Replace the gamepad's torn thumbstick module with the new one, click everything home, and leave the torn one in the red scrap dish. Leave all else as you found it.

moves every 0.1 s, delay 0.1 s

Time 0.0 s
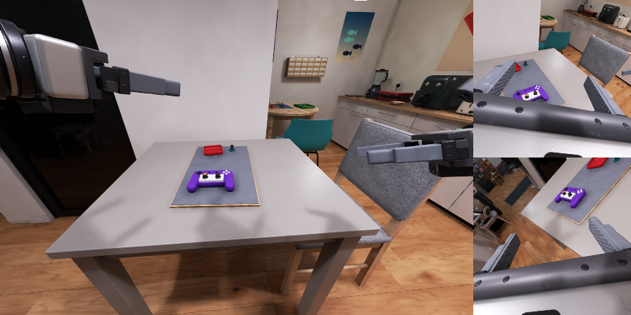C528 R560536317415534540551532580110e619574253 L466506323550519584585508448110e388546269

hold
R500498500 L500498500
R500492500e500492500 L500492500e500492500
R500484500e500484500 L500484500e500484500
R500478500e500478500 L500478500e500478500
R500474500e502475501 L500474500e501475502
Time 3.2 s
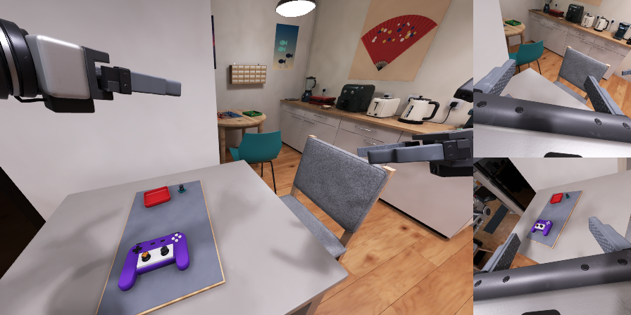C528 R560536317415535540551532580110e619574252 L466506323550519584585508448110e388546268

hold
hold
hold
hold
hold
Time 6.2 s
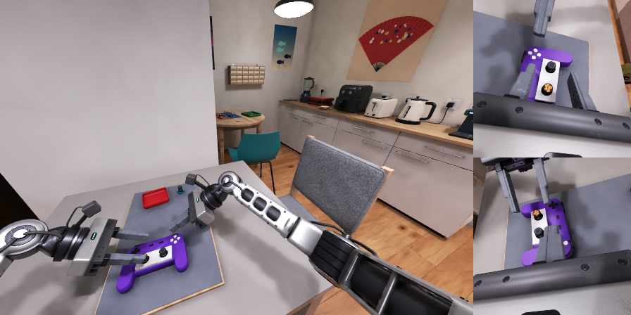C528 R450603328421554471466501594000e548583297 L441603314577557529535500406052e380573229

R497502501501499500500
hold
R500500500
hold
R497503499 L503503501
R493507498 L506508502
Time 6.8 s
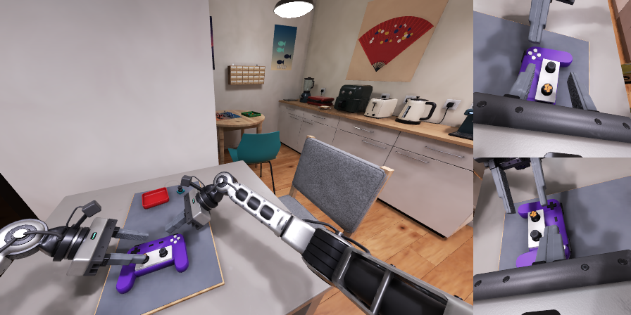C528 R449604328421555471465500594000e547583297 L441604314577558529535500406052e380574229

R491513496499501500500 L508514503
R490517496 L507518503
R493519497 L505519502
R497517498 L502517501
R499512499 L501512500
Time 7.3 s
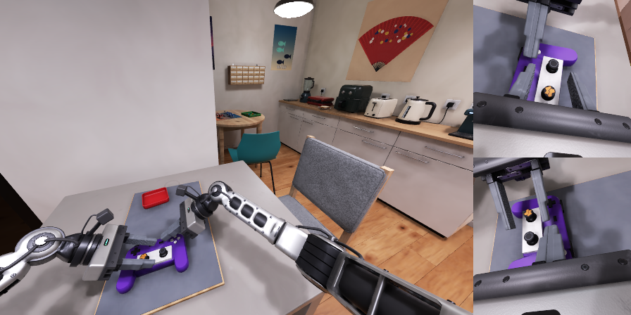C528 R445613326421554471466501594000e543585295 L444612315577557529535500406052e383578230

R499506500 L500507500
R500503500
hold
hold
hold
R500503500
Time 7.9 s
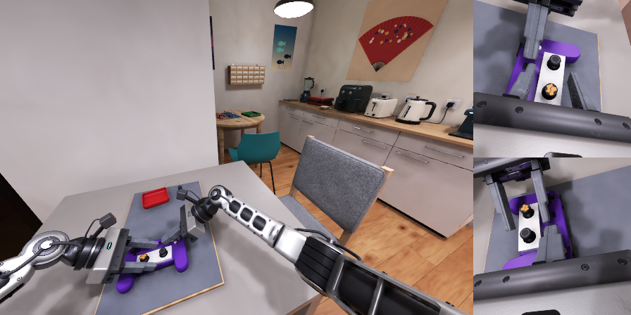C528 R445614326421554471466501594000e543585295 L444614315577558529535500406052e383579230

R501508499
R502512498
R503518498
R504522499
R505525499
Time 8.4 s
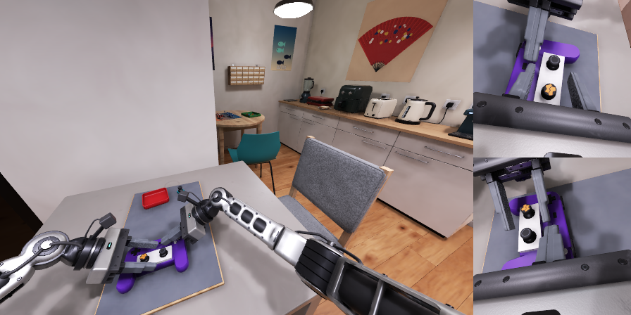C528 R444615326419551471465499594000e542587294 L444614316576558529535500406052e383579231

hold
hold
hold
R504526499 L500502502500501499496
R505527499 L500502502500501499460
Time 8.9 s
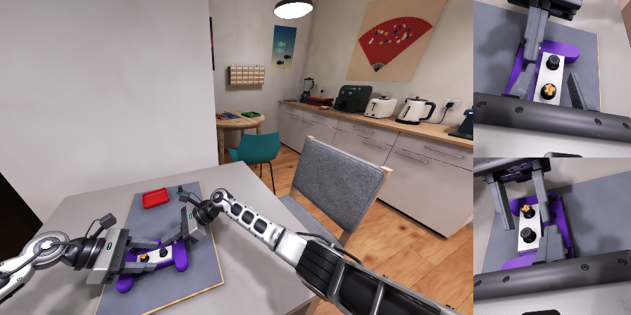C528 R444615326418550471466498594000e543587294 L444614316577557529535500406050e383579231

L499502502499500500460
L499501501499500500490
L499501501499500500490
L499501501499500500490
L499499501
L499497501
L499493501
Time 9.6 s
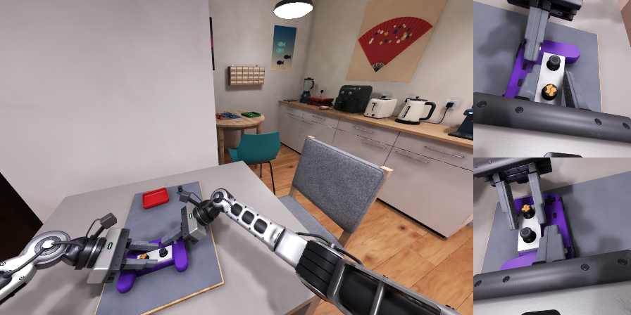C528 R444615326418549471466498594000e543587294 L444614316577557529535500406036e383580231

R505528498 L499488501
L499482501
L499487501500500500500
L499490502
L499492502
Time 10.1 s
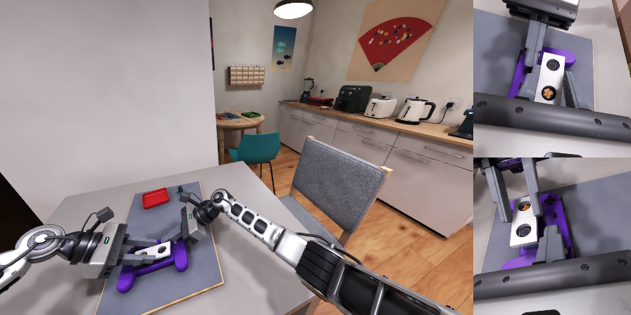C528 R444615326418549471466498594000e543587294 L444608316577558529535500406036e381577231

L499496502
L499499502
hold
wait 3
L499502502
L498503503
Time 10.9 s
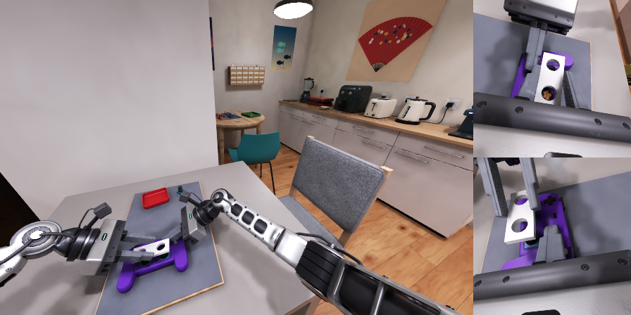C528 R444615326418549471466498594000e543587294 L444606316577557529535500406036e381576232

hold
hold
hold
L496498508500499500500
L490495516500497500500
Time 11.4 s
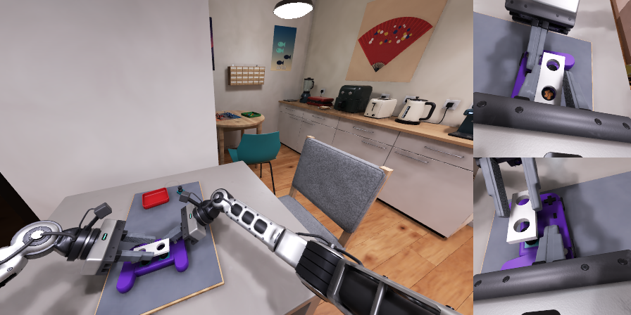C528 R444615326418549471466498594000e543587294 L443606317577558528535500406036e381577232

L482491530500495500500
L476491539500493499500
L473501543499493499500
L473513543499492500500
L476524539500493501500
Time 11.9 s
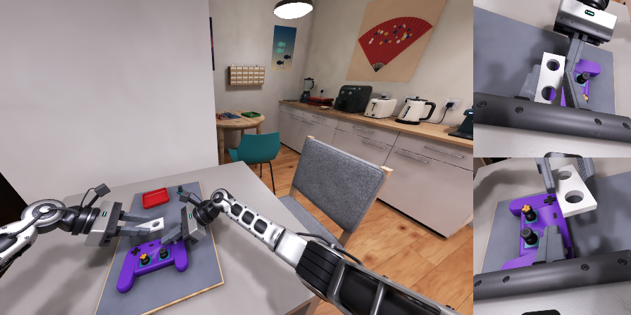C528 R444615326418549471466498594000e543587294 L431605336573557537545499411036e386578245

L480531532500494501500
L487533520
L493531511500498500500
L497524505
L499516502
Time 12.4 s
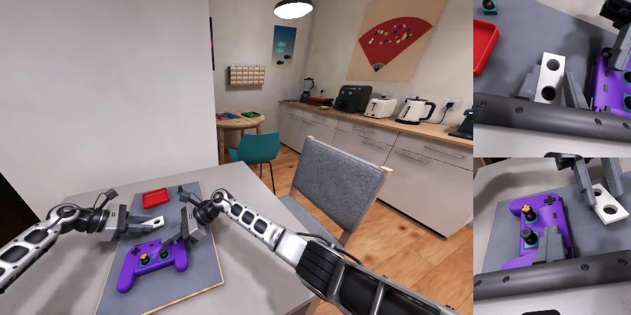C528 R444615326418549471466498594000e543587294 L425618346571557541550500414036e391582251

L499508501
L499504501499500500515
hold
hold
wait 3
R503517500 L500497500
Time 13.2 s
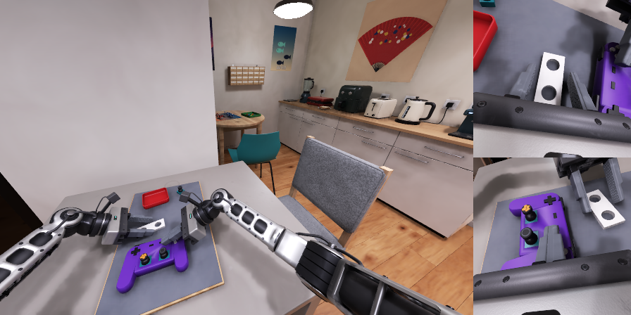C528 R444615326418549471466498594000e543587294 L425621346571557541550500414051e392583252

R502507501 L501492497500499500500
R500499502 L504485487500497500500
R499492502 L509480476500494500486
R498488501 L513478466500492500500
R498491500501498499500 L516479459500491500500
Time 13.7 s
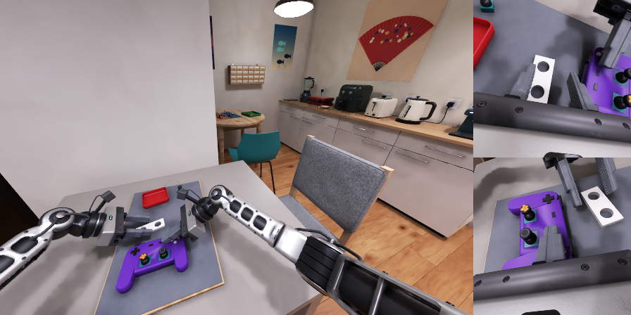C528 R445613326421554471466501594000e543585295 L428614339568558545555500416046e387581243

R497497497500493499500 L518480456500491501500
R495500493500487500500 L519483457499491500500
R494501491500483500500 L516493465499493500500
R494501491500483500500 L511504475500495499500
R497505494500490500500 L506513487
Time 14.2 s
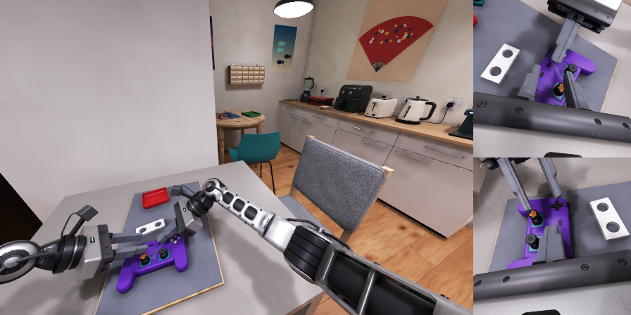C528 R442611323429554455447501585000e532576298 L437606317559559556569500427037e375564220

R501510496 L503518495
R503515498 L501516499
R503518499 L500509500
R502519498 L500504500
R504525498
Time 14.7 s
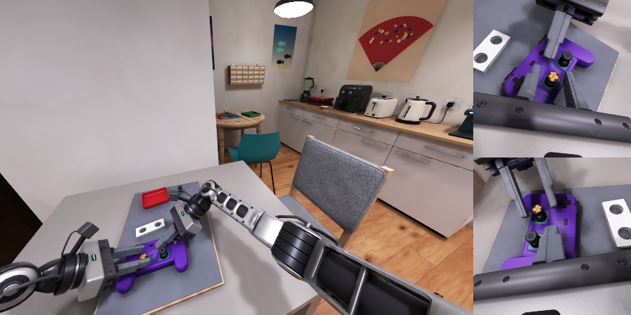C528 R442615322430553451442499582000e530577297 L438612314559558557569500428037e376567219

R505526499
hold
hold
hold
L499501502499500500462
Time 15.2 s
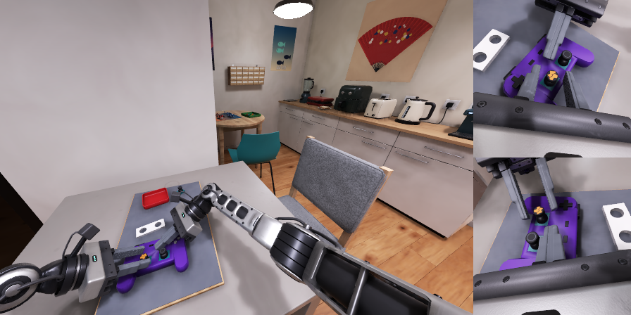C528 R442615322429550451442498582000e529577297 L438613315559558556569500428037e376567220

hold
hold
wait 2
L499499502
L499496502
L499491502
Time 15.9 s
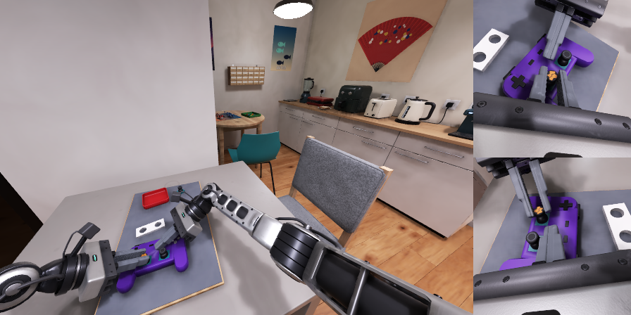C528 R442615322429549450442498582000e529577297 L438612314558559556569500428016e376567220

L499487501
L499488501
L499489501500500500500
L499494501
hold
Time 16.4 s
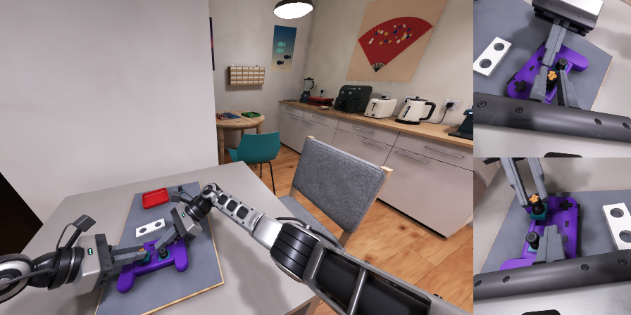C528 R442615322429550451442498582000e529577297 L438606315558559556570500428016e374563220

hold
hold
R505522500 L497500507500499500500
R505516500 L495498514500497500500
R504504500 L490498527499493499500
R503489500 L485499540499489500500
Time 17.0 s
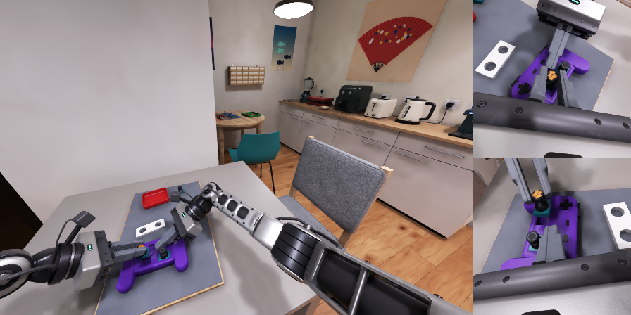C528 R443615321430551451442499582000e531578297 L437605318556559558572500430016e376566222

R502472499501500497500 L482500549500487500500
R505458497 L480502553500486500500
R512456492501500497500 L479504554500485500500
R518456487502500496540e524498507 L479504555500485501500
R522458484502500496540e524498506 L478504555500485501500
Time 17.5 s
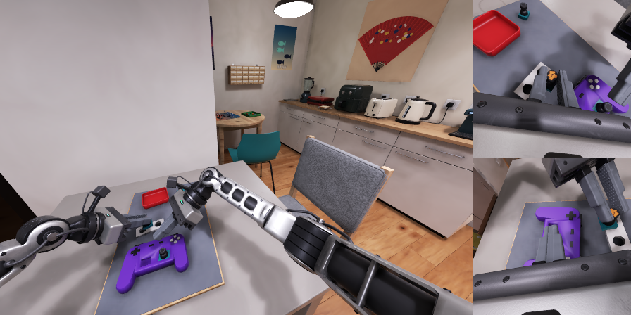C528 R447597319433557452443501582000e541576301 L427605345541559570587499450016e385579240

R523462484501500496540e522495507 L478504554500484500500
R518471487501499496520e515494506 L478504554500484500500
R511481491 L479505552500485501500
R505491496 L482509545500487501500
L486515535501490500500
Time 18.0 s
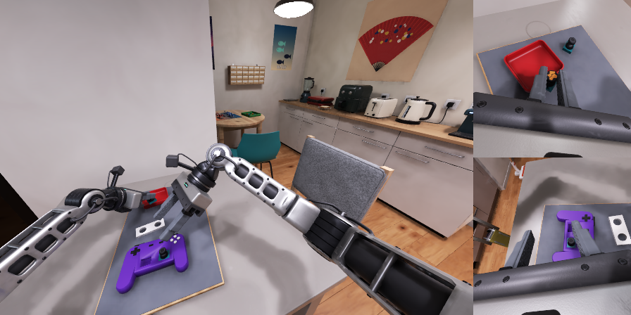C528 R456581312436562454443502582060e548574303 L416607371522559577596499473016e395581258

L490519521501494500500
L495521509
L498516502500499501500
L499510500500499500500
L500505500
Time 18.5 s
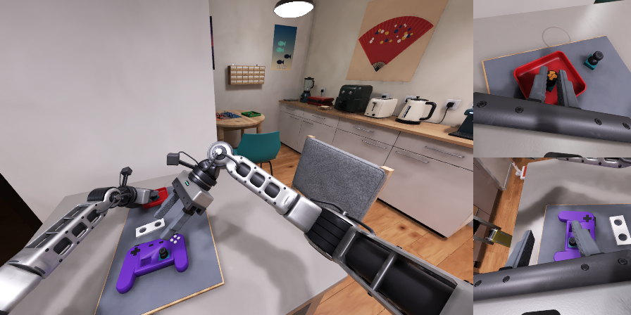C528 R456581312436562453442502582060e549574303 L412615382514559579598500483016e403582266

hold
hold
L500505499
L500501500500500500500
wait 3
L500501500500500500521
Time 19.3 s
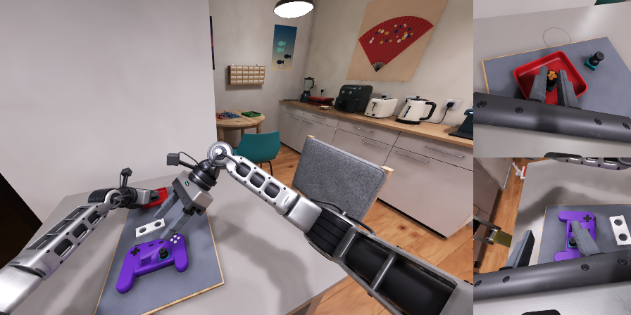C528 R456581312436561453442502582060e549574303 L412615382514558580599499483016e403582266

hold
hold
hold
L500499500
L500497500499500500500
L501494499
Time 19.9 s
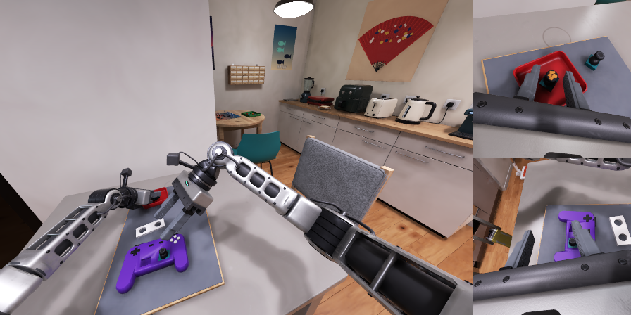C528 R456581312436562453442502582060e549574303 L412615382514558580599499483037e403582266

L508490503
L516487508
L529489515
L539495520500500501500
L542503521
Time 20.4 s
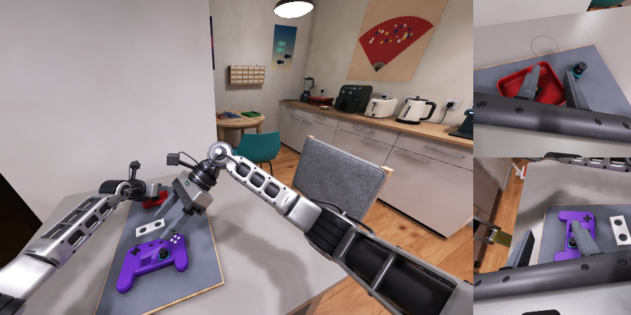C528 R456581312436562453442502582060e549574303 L424610388514559580599500483037e409581272

L538508519
L526513513
L514516507
L505514502
L501509500
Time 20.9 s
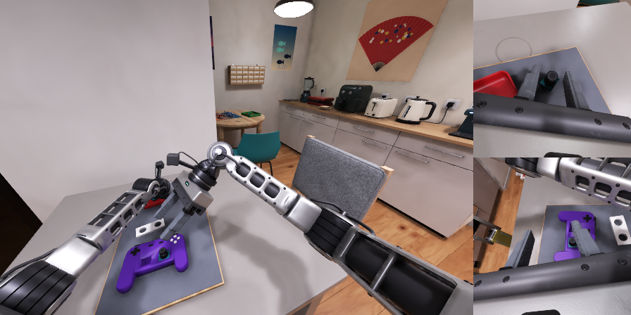C528 R456581312436562453442502582060e549574303 L436616394513559580599500483037e419580278

hold
hold
L500500500
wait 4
L500499499
hold
hold
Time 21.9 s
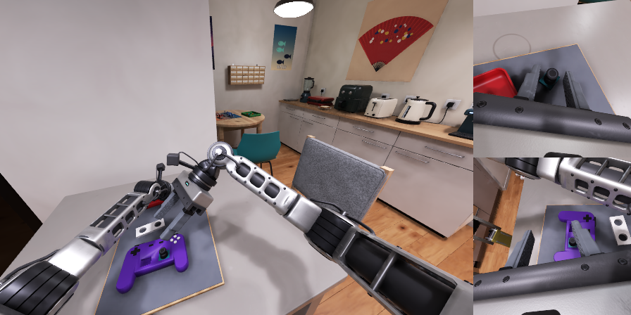C528 R456581312436561453442502582060e549574303 L436617394514559580599500483037e420581278

hold
L501498502500501500490
L501496503500501500462
hold
L500499500
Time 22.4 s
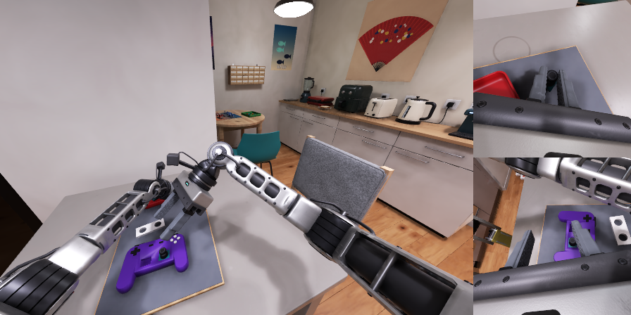C528 R456581312436561453442502582060e549574303 L436616394514559580598500482016e420580279

hold
hold
L500495500
L500489498
L500484491500501500500
L500482481500504500500
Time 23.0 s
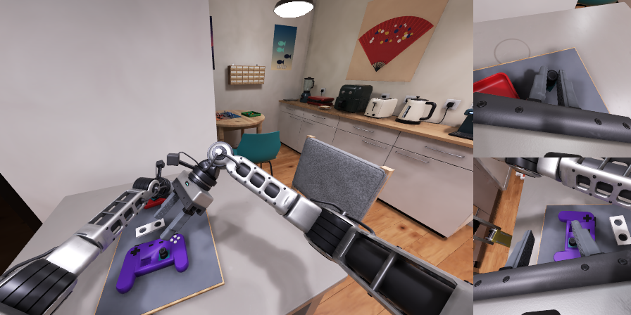C528 R456581312436561453442502582060e549574303 L436613394514559580598500482016e417580278

L500486468500507500500
L502491456500510500500
L502494448500511500500
L502495445500512500500
L502496445500512499500
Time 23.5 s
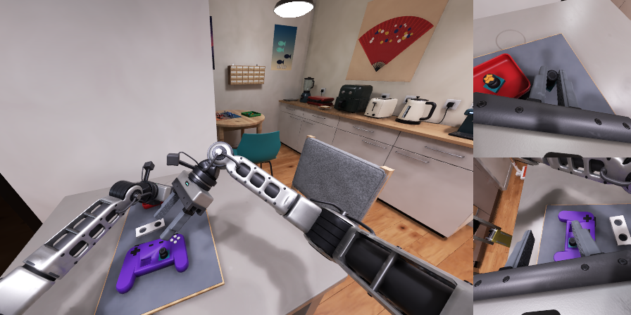C528 R456581312436561453442502582060e549574303 L436607375524559577595501470016e404584264

L502497445499512499500
L502497445499512500500
L501496445500512500500
L501496444500512499500
L501496445500512499500
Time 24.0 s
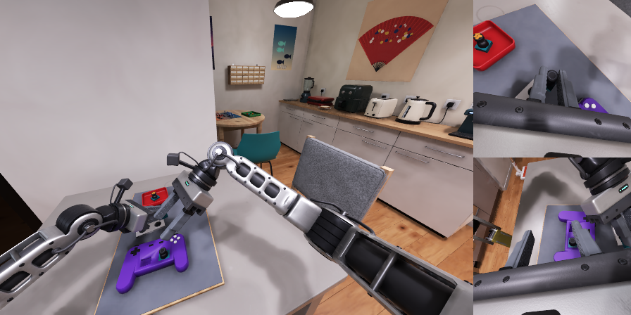C528 R456581312436561453442502582060e549574303 L437605342542559569586500448016e384578236

L502496446500512500500
L502498449500511500500
L501504459500509499500
L500509472500507499500
L499510486
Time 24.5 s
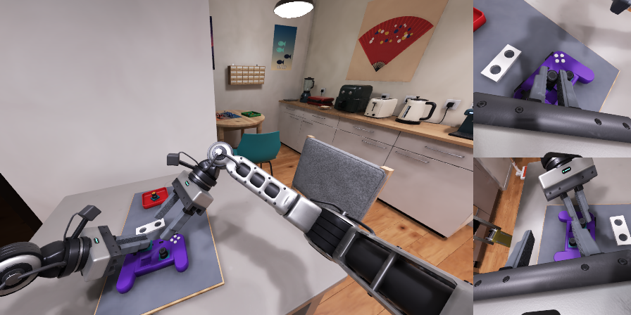C528 R456581312436561453442502582060e549574303 L438604318554559561575500434016e375563221

L500510494
L500507498
hold
hold
hold
L500500501
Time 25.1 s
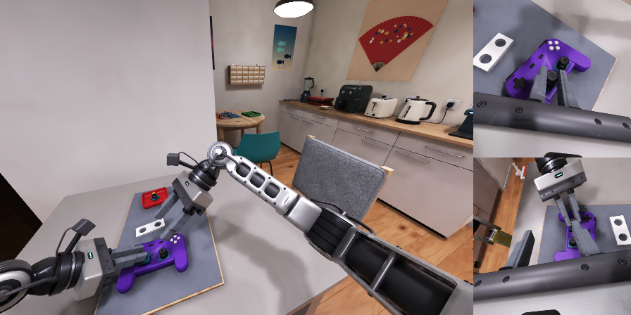C528 R456581312436562453442502582060e549574303 L438608314556558559573500432016e374561219

L500501501
L500503501
L500505500500499500500
L500507500
L500509499
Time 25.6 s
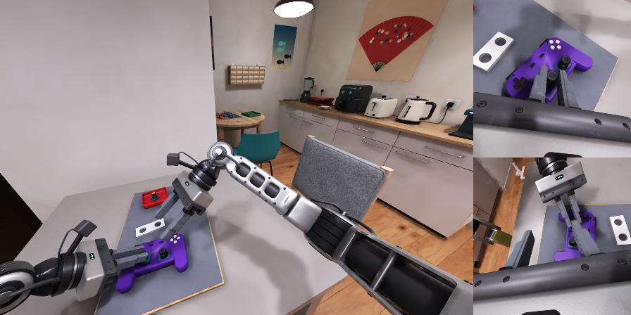C528 R456581312436562453442502582060e549574303 L438610314555558560574500432016e375563219

L500511499
L499513498
L499517498
L500520497
L500522497
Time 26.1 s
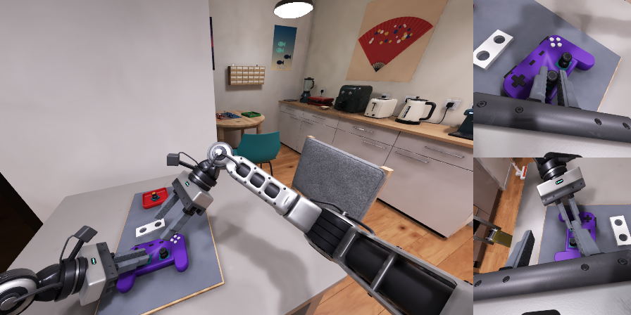C528 R456581312436562454442502582060e548574304 L438612314556556562574501432016e375564219

L500521497
hold
hold
L499513497
L499507498
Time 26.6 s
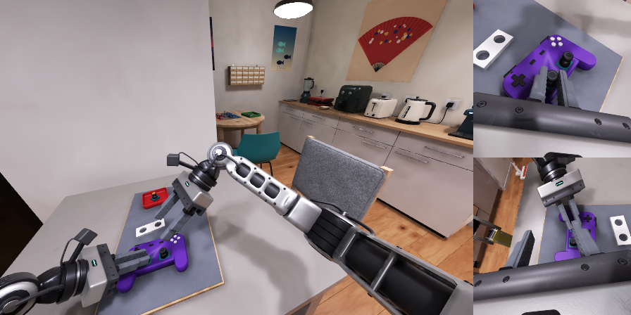C528 R456581312436562453442502582060e548574304 L438613314556555562574501433016e375564218

L499503499
L499499500497500501517
L500498500498500501500
hold
hold
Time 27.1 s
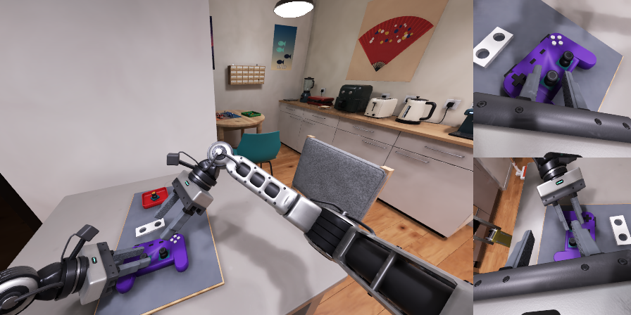C528 R456581312436562453442502582060e549574303 L438612314555558560574500433033e375564219

L500500500
L500495500
L499489501
L497485506500502500500
L494485514500504500500
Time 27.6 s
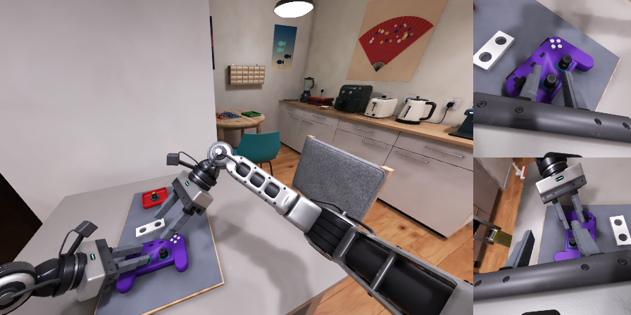C528 R456581312436561453442502582060e549574303 L438608315555559559573500432033e375562220

L489494527500507500500
L485504537501510500518
L483510544501512499500
L482513545500513500500
L484517541500512500500
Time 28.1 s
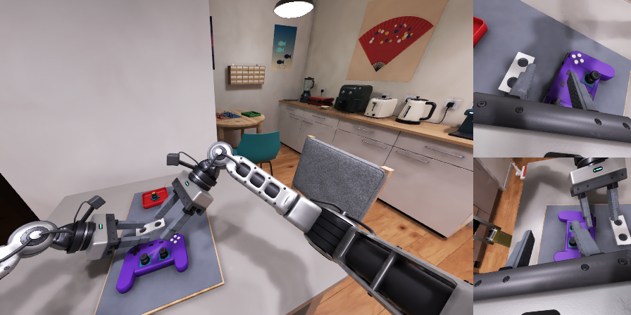C528 R456581312436562453442502582060e549574303 L430610335566558548559500419051e383577237

L486520534501509500500
L490522521501505500500
L494521510500502501500
L497515503
L499509501500500501500
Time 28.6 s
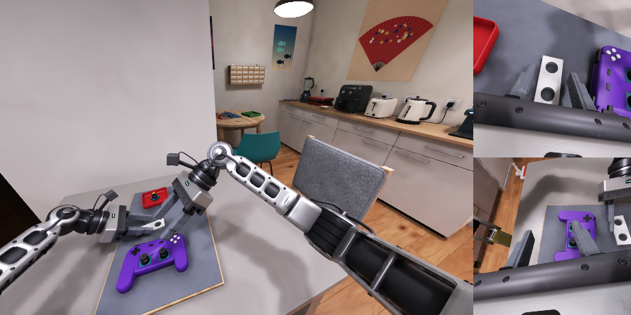C528 R456581312436562453442502582060e549574303 L426619345571557541550500414051e391581251

hold
hold
hold
L500501500500500500496
L500501499500500500460
L500500499500500500460
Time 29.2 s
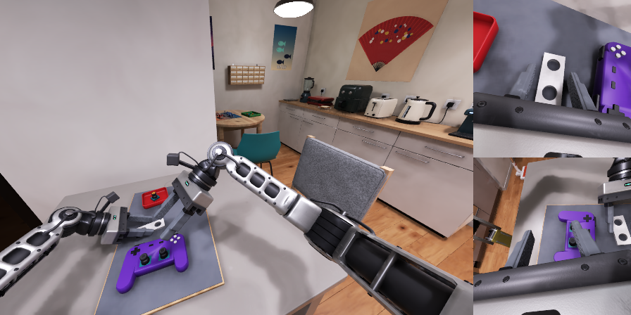C528 R456581312436561453442502582060e549574303 L425621345571557541550500414037e391582251

L500500500500500500490
L500500500500500500490
L500499500500500500490
L500495500
L501489499
L504482494500501500500
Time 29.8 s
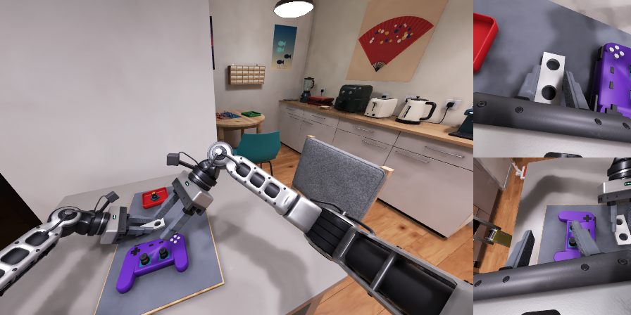C528 R456581312436561453442502582060e549574303 L426619345571557541550500414036e391582250

L508477488500502500500
L515478476500504500500
L522482465500506499500
L527486458500507499500
L528488456499508500500
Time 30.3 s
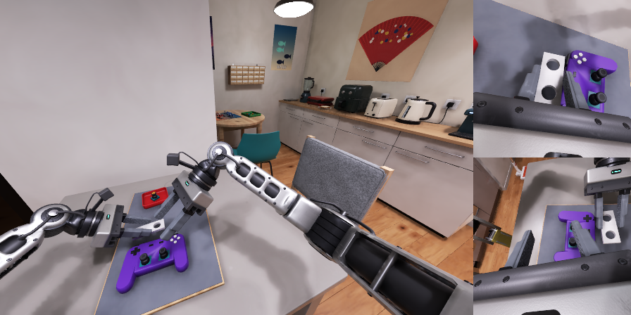C528 R456581312436561453442502582060e549574303 L435608330574557536543501410036e384577239

L525492460499507500500
L520497468500506499500
L513502480
L506504490500502500500
L502503496
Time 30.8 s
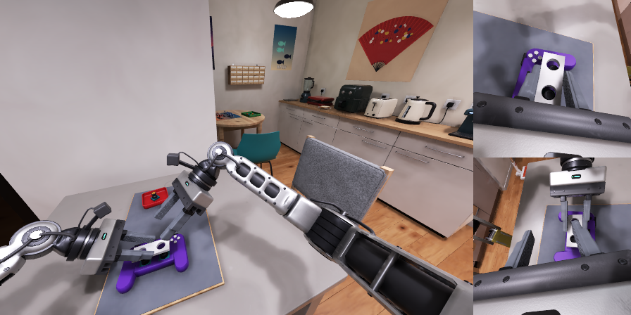C528 R456581312436561453442502582060e549574303 L444607316576557529536500407036e380574231

hold
hold
L500501501
L500503501
L500506501
L500510500500501500500
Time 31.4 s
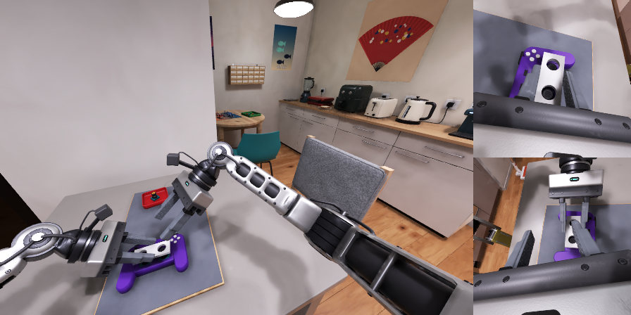C528 R456581312436562453442502582060e549574303 L444608315576558529535500406036e380574231

L500513500
L500514500
L500513499
L500512498
L500513498
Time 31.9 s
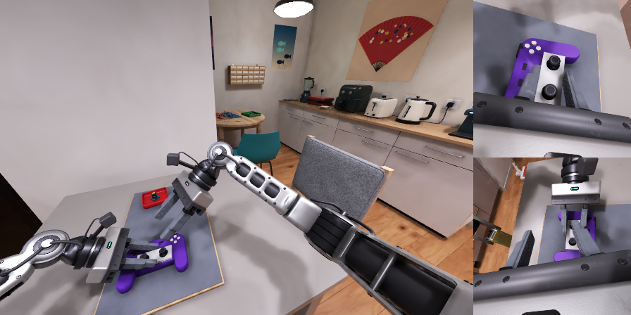C528 R456581312436562453442502582060e549574303 L444614316577557529534501406036e382577231

L500517497
L500520497
L501521497
hold
hold
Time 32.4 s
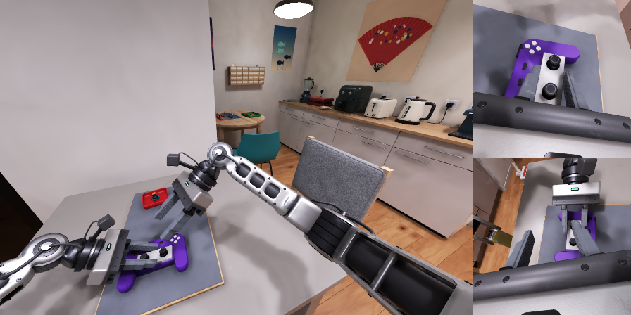C528 R456581312436562454442502582060e548574304 L444614316578554530534502406036e382578231

L501515498
L500508499
L500504500
L500501500497500502515
L500500500498500501500
